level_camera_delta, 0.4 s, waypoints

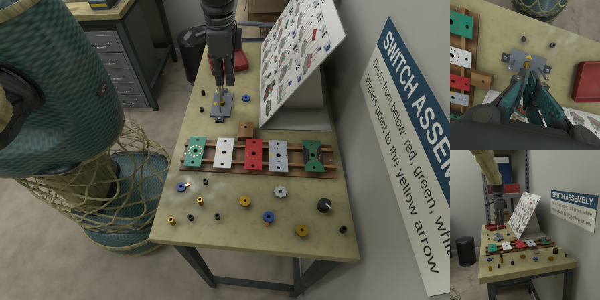R -35 418 557, 0 100 0, 12 0 99, 5. Camera 521, -7 80 60, 100 8 0

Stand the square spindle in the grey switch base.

R499514500501499499495
